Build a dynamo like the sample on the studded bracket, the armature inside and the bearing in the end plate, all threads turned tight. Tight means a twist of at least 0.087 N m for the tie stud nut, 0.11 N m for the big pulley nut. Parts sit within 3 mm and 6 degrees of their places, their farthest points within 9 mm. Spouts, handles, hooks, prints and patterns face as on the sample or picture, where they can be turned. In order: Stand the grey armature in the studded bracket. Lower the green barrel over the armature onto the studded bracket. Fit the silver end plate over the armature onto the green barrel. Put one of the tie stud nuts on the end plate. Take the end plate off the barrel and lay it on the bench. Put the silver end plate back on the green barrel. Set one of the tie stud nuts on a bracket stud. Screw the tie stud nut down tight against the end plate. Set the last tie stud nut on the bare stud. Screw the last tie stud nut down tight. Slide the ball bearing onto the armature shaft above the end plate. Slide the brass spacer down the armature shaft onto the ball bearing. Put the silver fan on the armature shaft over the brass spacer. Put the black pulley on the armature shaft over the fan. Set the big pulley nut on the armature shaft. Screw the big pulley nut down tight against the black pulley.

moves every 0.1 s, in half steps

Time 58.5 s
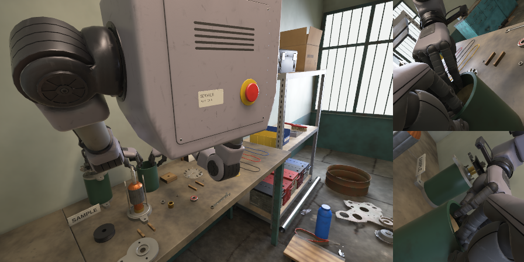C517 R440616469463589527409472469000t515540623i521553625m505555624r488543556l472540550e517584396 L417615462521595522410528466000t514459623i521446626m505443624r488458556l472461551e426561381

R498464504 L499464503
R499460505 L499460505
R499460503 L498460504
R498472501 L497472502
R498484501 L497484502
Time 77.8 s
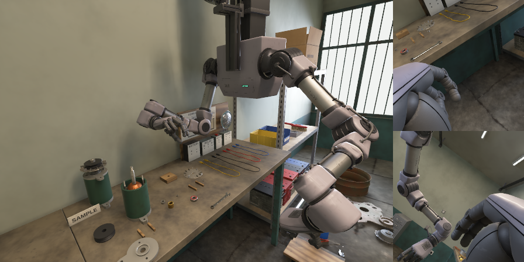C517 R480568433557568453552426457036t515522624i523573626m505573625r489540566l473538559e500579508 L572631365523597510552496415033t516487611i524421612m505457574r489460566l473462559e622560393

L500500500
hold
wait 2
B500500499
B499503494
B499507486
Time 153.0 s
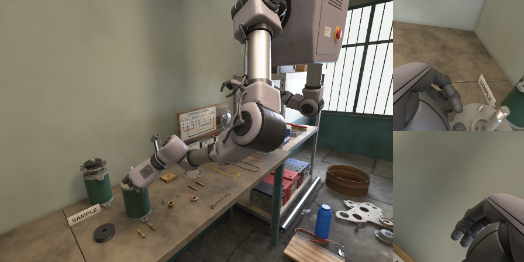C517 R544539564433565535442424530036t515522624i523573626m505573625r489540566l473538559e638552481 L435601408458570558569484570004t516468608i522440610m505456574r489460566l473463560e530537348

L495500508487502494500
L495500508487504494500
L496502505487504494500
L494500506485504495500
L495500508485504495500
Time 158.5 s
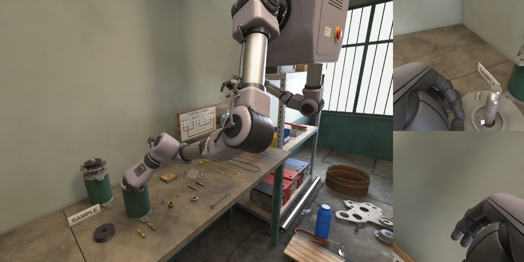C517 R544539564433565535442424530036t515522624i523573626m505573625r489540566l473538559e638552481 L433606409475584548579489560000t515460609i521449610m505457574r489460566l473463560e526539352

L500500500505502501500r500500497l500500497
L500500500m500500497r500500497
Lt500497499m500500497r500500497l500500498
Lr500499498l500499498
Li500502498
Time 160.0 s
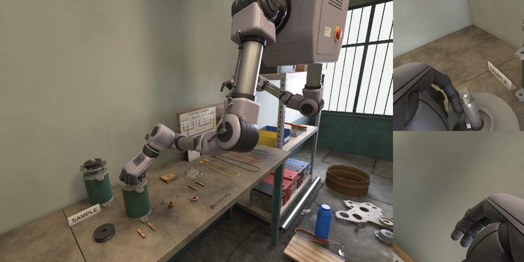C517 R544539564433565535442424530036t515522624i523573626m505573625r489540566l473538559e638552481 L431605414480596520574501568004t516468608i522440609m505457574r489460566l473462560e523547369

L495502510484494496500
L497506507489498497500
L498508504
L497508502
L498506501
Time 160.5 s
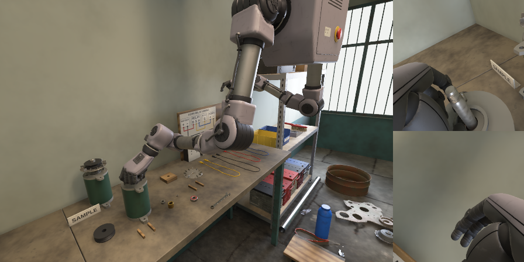C517 R544539564433565535442424530036t515522624i523573626m505573625r489540566l473538559e638552481 L430607415481597513573505568004t516468608i522440609m505457574r489460566l473462560e522549376

L500504500
hold
L500502500
L500502500500498500500
hold
Lt499500501
Lt500498501i500502500
L500504500t500495500i500505500
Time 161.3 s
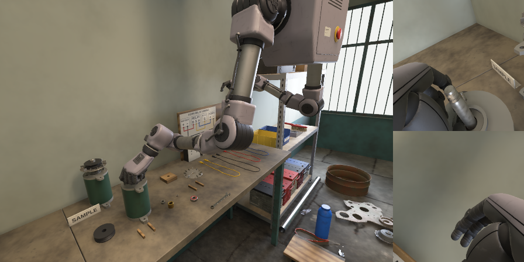C517 R544539564433565535442424530036t515522624i523573626m505573625r489540566l473538559e638552481 L430607415481597513572505569004t515467608i522440609m505457574r489460566l473462560e522549376

L500506500t500495500
L502508499i500505500
L502508499t500503501i500505500
L502510499t500501500i500502499m500500499l500500499
L504512500t501498499i500503497m500500497r500500497l500500497
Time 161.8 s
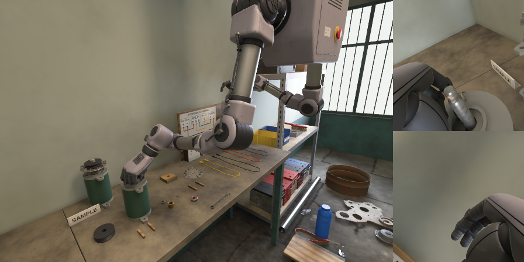C517 R543539564432565535443424530036t515522624i523573626m505573625r489540566l473538559e638552481 L429607415481597513572505569000t515466607i522445610m505457574r489460566l473462560e522549377

L504512500
Lt501497500i500504498m500500497r500500497l500500497
Lt500497501m500500497r500500497l500500498
hold
Lm500500497r500500497l500499498
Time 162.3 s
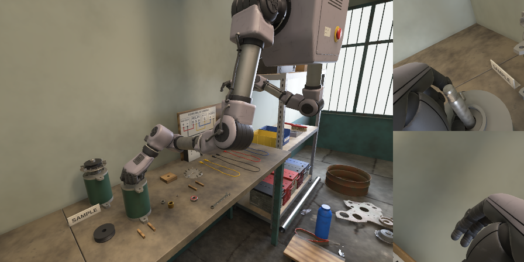C517 R543539564433565535443424530036t515522624i523573626m505573625r489540566l473538559e638552481 L430608415481597513572505569000t516465607i522444609m505457569r489460561l473462556e522549377

hold
Li500505498m500499498r500499498
L503510498501500495500
L503510498504500491500r500499500
L503510498507500489500
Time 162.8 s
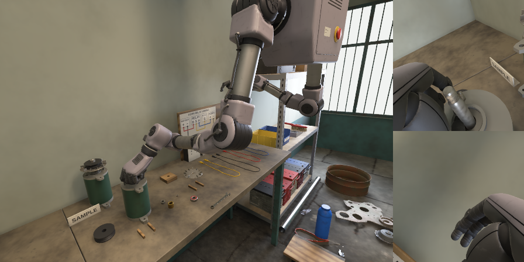C517 R543539564432565535443424530036t515522624i523573626m505573625r489540566l473538559e638552481 L430607415484598515572501569000t515465607i522444609m505456567r488459559l473461554e521549376

L503510498505500490500
hold
hold
L504510500501500497500
hold
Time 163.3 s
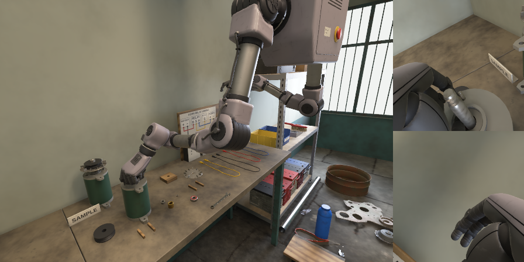C517 R543539564432565535443424530036t515522624i523573626m505573625r489540566l473538559e638552481 L430607415488598517572497569000t515465608i522444609m505456567r488459559l473461554e519548375

hold
hold
L503508498
L503506498
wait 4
L503504498
hold
L503502498t501496498
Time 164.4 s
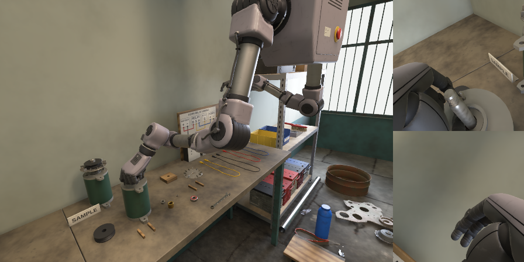C517 R543539564433565535442424530036t515522624i523573626m505573625r489540566l473538559e638552481 L430607415488598518572496569000t515465608i522445609m505456567r488459559l473461554e519548375

L501500497
L501496497
L501494497
L502492496503500501500
L505492492507500503500t500497499i500502499m500500499r500499499l500499499
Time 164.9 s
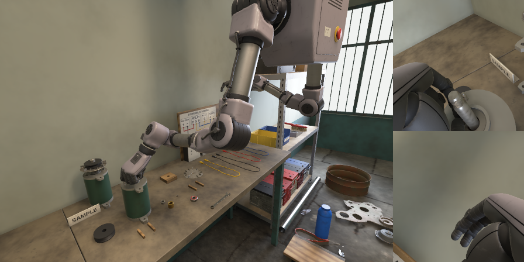C517 R544539564433565535442424530036t515522624i523573626m505573625r489540566l473538559e638552481 L430606414488598518572496569000t516462606i521448608m505456567r488459559l473461554e519547373

L508494486515500510500t500497500i500502500m500500498r500499498l500499498
L513498478524502513500t499502502i500499502m500501508r500502507l500501506
L513504476532506518500t500499502i500501502
L511506479536510518500t500497501
L510508485533510515500t500496500
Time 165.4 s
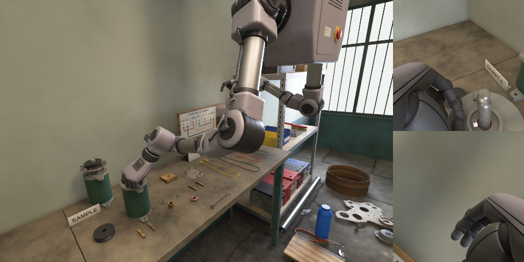C517 R544539564433565535442424530036t515522624i523573626m505573625r489540566l473538559e638552481 L432606410478589539576490565000t516461608i521449610m505457574r489460565l473462559e524542357

L504506491521508511500t500499499i500502499
L501502497t501498499i500504498m500500498r500499498l500500498
L498500501503500501500m500500497r500500497
Lm500500497r500500497l500500497
L500500500t500497499m500500497r500500497
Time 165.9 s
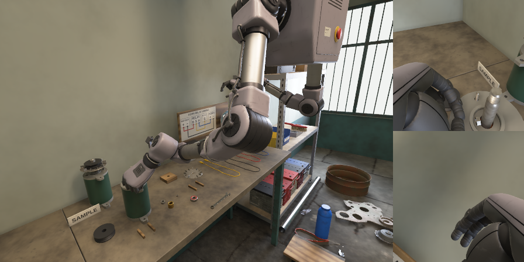C517 R544539564433565535442424530036t515522624i523573626m505573625r489540566l473538559e638552481 L433606410476584548578487561000t516460608i521450610m505457572r489460563l473462557e525539352

Lm500500497r500499498l500500498
hold
Lr500499499
L500498500t501500499i500500499m500500501r500500501
L500496500t501504500i501494500m500500503r500501503l500500502
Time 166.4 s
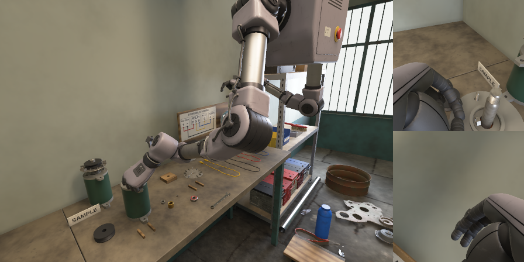C517 R544539564433565535442424530036t515522624i523573626m505573625r489540566l473538559e638552481 L433606410476584548578487561000t515461608i521449609m505457569r489459562l473462555e525539352

L500492500500496500500t500507500i501490500m500500505r500501505l500500504
L499490503499492498500
L500492507500482496500
L499496510499474494500
L500498512499466494500
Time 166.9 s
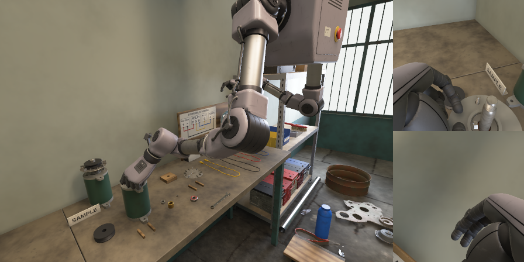C517 R544539564433565535442424530036t515522624i523573626m505573625r489540566l473538559e638552481 L432604411472585544568486572003t515467608i522440610m505457574r489460566l473462559e525541355

L500500512498462492500
L500500512499460491500
L497500511499462491500
L497500511498462492500
L498500513498462492500
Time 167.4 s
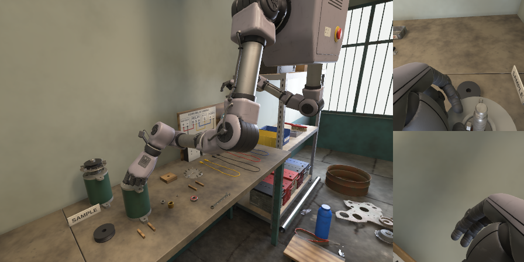C517 R544539564433565535442424530036t515522624i523573626m505573625r489540566l473538559e638552481 L432604413465588532538483591003t515467608i522440610m505457574r489460566l473462559e523547370

L498502513498464492500
L498504508498472492500
L496506505500480496500
L497510502499490498500
L498510501499496498500
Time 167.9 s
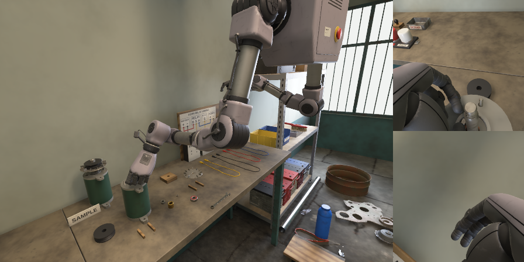C517 R544539564433565535442424530036t515522624i523573626m505573625r489540566l473538559e638552481 L431606414463590524519482596003t515467608i522440610m505457574r489460566l473462559e520549380

L498510501
hold
L498504501
hold
hold
hold
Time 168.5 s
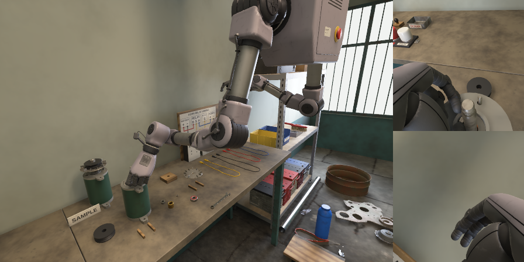C517 R544539564433565535442424530036t515522624i523573626m505573625r489540566l473538559e638552481 L431607415464590524519482597003t515467608i522440610m505457574r489460566l473462559e519549381

L500502500494500501500t500501500
L500502500489500502500t500497500i500502500
L501502502492500502500t500494500i499505500
Lt500495500
L502502499t500496500i499505500
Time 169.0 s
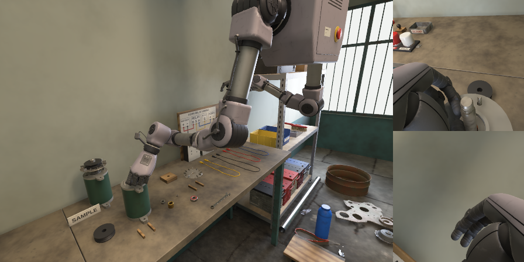C517 R544539564433565535442424530036t515522624i523573626m505573625r489540566l473538559e638552481 L431607415462591520519487597000t515463608i522444610m505457574r489460566l473462559e520550383

Lt500502500i500501500
Lt501499499i500503498
Lt501496498i500505497m500500497r500500497l500500498
Lt500500501i500501500m500500501r500500501l500501500
Lt500501501i500499501m500500501r500500501
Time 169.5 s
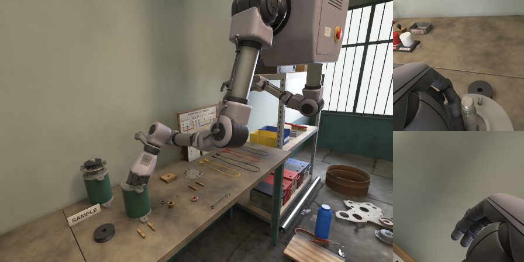C517 R544539564433565535442424530036t515522624i523573626m505573625r489540566l473538559e638552481 L431607414462591519519487597000t516461607i521448608m505457572r489460565l473462558e520550383

Lt500499500i500501500m500500501r500500501
Lt501495498i500504498m500500497r500500497l500500498
Lt501493497i500506497
Lm500500497r500500497l500500497
Li500505498m500500497r500500497l500500498
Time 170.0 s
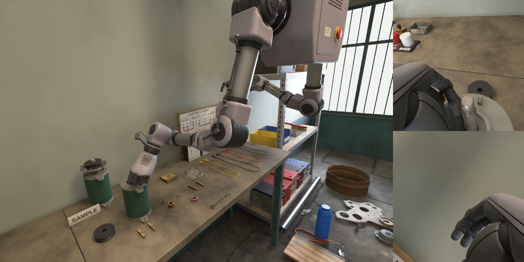C517 R544539564433565535442424530036t515522624i523573626m505573625r489540566l473538559e638552481 L431607414462591519519487597000t516459607i521450608m505457571r489460563l473463557e520550383

L500498500t501497499i500503499m500500497r500500497l500500498
L500496500t500499500i500501500m500500497r500500497l500500498
L500494500m500500497r500499498l500499498
L502492499t500499499m500499499l500499499
L504492495500504500500r500499500l500499500
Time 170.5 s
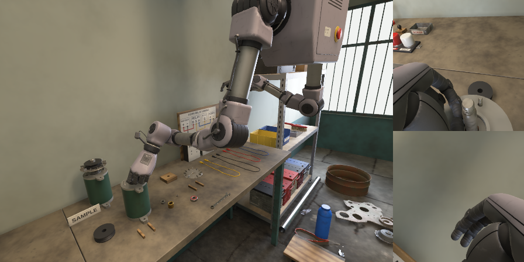C517 R544539564433565535442424530036t515522624i523573626m505573625r489540566l473538559e638552481 L431606414462591519519487597000t515460608i521449609m505456566r488459559l473462554e520550383

L506494491501508502500m500500501r500500501
L509498488500514504500m500500501r500500501
L511500484501520506500r500500501
L513502483502522511500
L511504484504522514500
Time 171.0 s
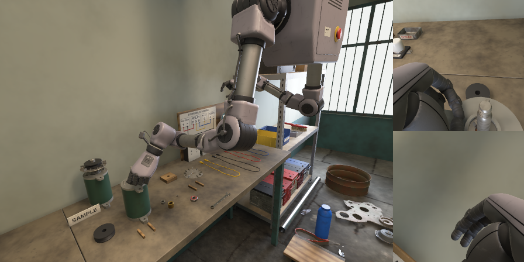C517 R544539564433565535442424530036t515522624i523573626m505573625r489540566l473538559e638552481 L433605411461589525533488594000t515460608i521449609m505456568r488459560l473462554e525549374

L508506490504518514500
L503504493503514512500
L501502497
hold
hold
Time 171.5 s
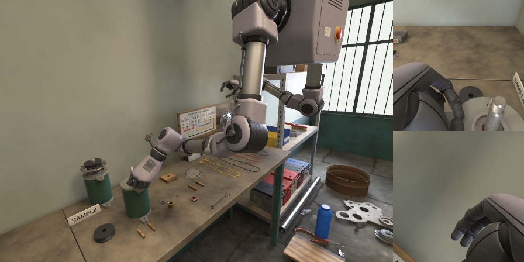C517 R544539564433565535442424530036t515522624i523573626m505573625r489540566l473538559e638552481 L434606410457585531543489590000t515460608i521449609m505456568r488459560l473462554e529548368

L500494500l500500501
L500488500500502500500t500505502i500494502m500500502r500500502l500500502
L498480501498508501500t500516504i502481503m500501505r500501504l500501504
L498478501496514500500t500525503i502473503m500500506r500501505l500501504
L497480502496524500500i502479501
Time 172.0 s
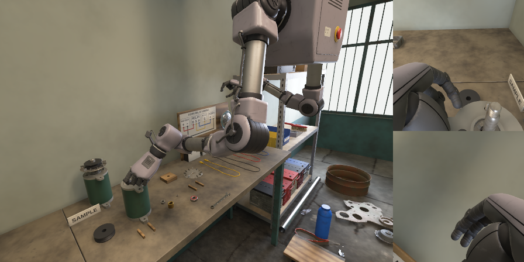C517 R544539564433565535442424530036t515522624i523573626m505573625r489540566l473538559e638552481 L434602410459585532549491587022t515479611i523427612m505457573r489460565l473463559e528547366

L494486501494536501500t500512500i501489500m500500502r500500502
L491492501491546501500
L490498503491552501500
L489500504491554501500
L489500504491556501500
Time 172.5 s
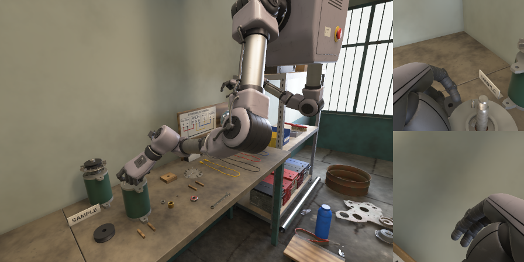C517 R544539564433565535442424530036t515522624i523573626m505573625r489540566l473538559e638552481 L432601411474588540581497559033t515487611i524421612m505457574r489460566l473463559e525541355

L489500504491554501500
L490500506490554499500
L490500506491552501500
L490500506491554501500
L489502504491554501500
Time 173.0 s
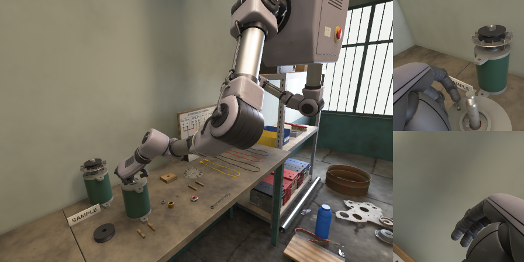C517 R544539564433565535442424530036t515522624i523573626m505573625r489540566l473538559e638552481 L430601413494591540599500514033t515487611i524421612m505457574r489460566l473463559e518534346

L487500506491554501500
L490500506489554502500
L489498509489554502500
L491500508488554500500
L491500508490554499500
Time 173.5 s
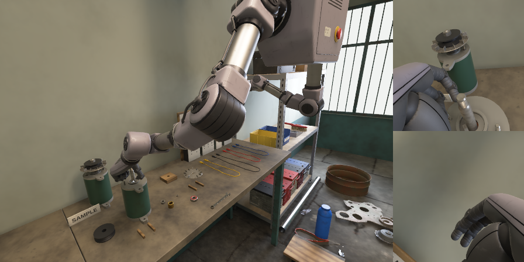C517 R544539564433565535442424530036t515522624i523573626m505573625r489540566l473538559e638552481 L428601415511595530594500466033t515487611i524421612m505457574r489460566l473463559e508527344

L490502506490554499500
L491502508490554499500
L495504510491548501500
L499510510493540500500
L502518508496528500500
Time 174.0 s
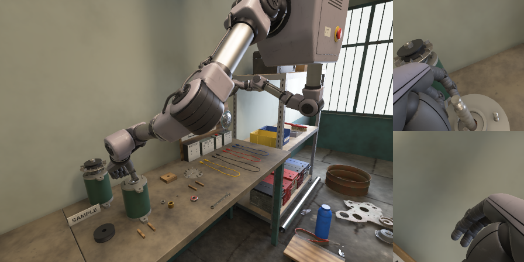C517 R544539564433565535442424530036t515522624i523573626m505573625r489540566l473538559e638552481 L427603416521596517573497432033t515487611i524421612m505457574r489460566l473463559e497524348

L505520509496518500500
L506522506
L505520504
L501512502
L502506499t500499498i500502498
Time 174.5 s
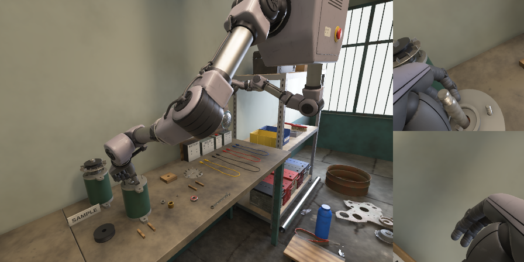C517 R544539564433565535442424530036t515522624i523573626m505573625r489540566l473538559e638552481 L428608417521597514569496428032t515486611i524421612m505457574r489460566l473463559e498528353

Lt500495497i499505497
L500502500
Lt500496499i499504500
Lt500496499i499505500
Lt500495500
Lt501497499i500503499
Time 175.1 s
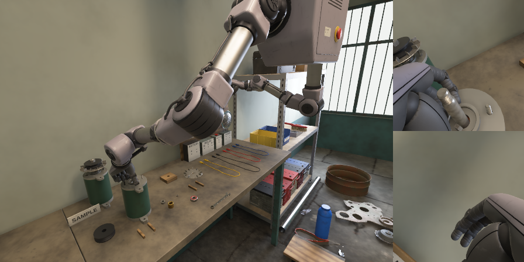C517 R544539564433565535442424530036t515522624i523573626m505573625r489540566l473538559e638552481 L428608417521597514569496428024t515481609i523427610m505457574r489460566l473463559e498528353

Lt501490498i499508497m500500498r500500498l500500498
Lt502484495i499514494m500500497r500500497
Lt502482495i499516493m500500497l500500497
Lt502481494i499517493m500500497r500500497
Lm500500497r500500497l500500498
Lm500500497l500500498
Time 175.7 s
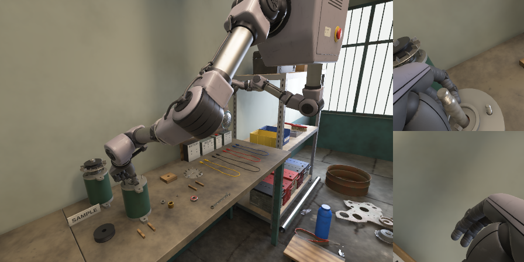C517 R544539564433565535442424530036t515522624i523573626m505573625r489540566l473538559e638552481 L428608417521597514570495428024t514481609i523427610m505457569r489460561l473463555e498528353

Lm500500497r500500497l500500498
hold
Lm500500497r500499497l500499498
L500498500
L500496500m500500497r500499498l500499498
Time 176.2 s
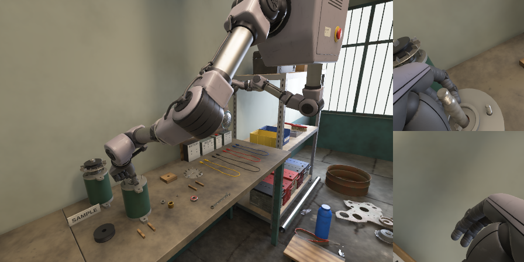C517 R544539564433565535442424530036t515522624i523573626m505573625r489540566l473538559e638552481 L428608417521597514570495428023t514480609i523427610m505456565r488459557l473462552e498528353

L500492500
L500488500
L500484500m500499499r500498499l500499499
L500482500
L499484498
